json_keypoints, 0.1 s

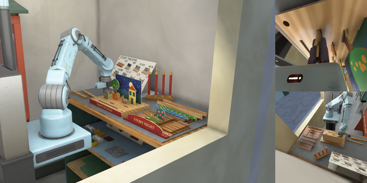R 554 293 67, 0 -1 -100, 100 -1 0, 7. Camera -467 -1150 603, 64 71 -28, 75 -67 1
{"arm": {"points": [554.3, 294.0, 187.2, 540.9, 293.1, 67.2, 568.0, 292.9, 67.2]}}

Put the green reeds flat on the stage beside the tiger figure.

{"arm": {"points": [554.2, 294.0, 190.2, 535.5, 293.1, 70.1, 573.3, 292.9, 70.2]}}
